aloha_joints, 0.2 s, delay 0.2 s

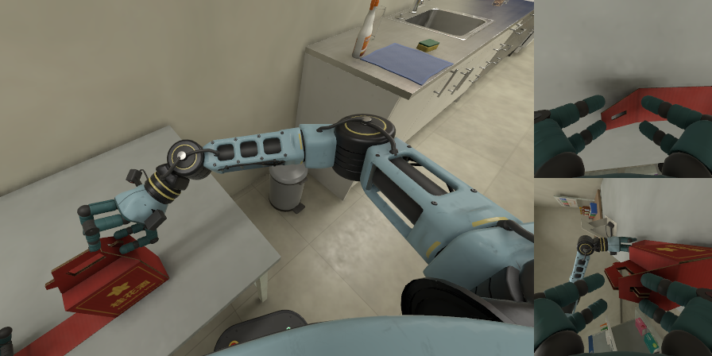R joints 79 8 -94 87 -41 37 -69, 332 236 1017, -39 84 -38, 16 -34 -93, 40, tips 18 -28 112, 19 28 112, -19 28 112, -19 -28 112. L joints 94 125 -117 117 -98 67 -73, 224 510 834, 4 -9 -99, 42 -90 10, 40, tips 19 28 112, 19 -28 113, -19 -29 113, -19 28 113. Torso joints 701. Base. Camera 124 -17 1394, 59 -16 -79, -25 -97 0
[1.636, 2.185, -2.049, 2.039, -1.707, 1.177, -1.266, 0.35, 0.019, 0.028, 0.112, 0.019, -0.028, 0.113, -0.019, -0.029, 0.113, -0.019, 0.028, 0.113, 1.381, 0.132, -1.636, 1.525, -0.709, 0.645, -1.200, 0.36, 0.018, -0.028, 0.112, 0.019, 0.028, 0.112, -0.019, 0.028, 0.112, -0.019, -0.028, 0.112, 0.701, 0.000, 0.000, 0.000]

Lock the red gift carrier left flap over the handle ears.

[1.630, 2.192, -2.019, 2.056, -1.685, 1.197, -1.264, 0.36, 0.019, 0.028, 0.113, 0.019, -0.028, 0.113, -0.019, -0.026, 0.110, -0.019, 0.029, 0.112, 1.378, 0.126, -1.637, 1.520, -0.709, 0.644, -1.202, 0.36, 0.018, -0.028, 0.112, 0.019, 0.028, 0.112, -0.019, 0.029, 0.113, -0.019, -0.028, 0.112, 0.701, 0.000, 0.000, 0.000]
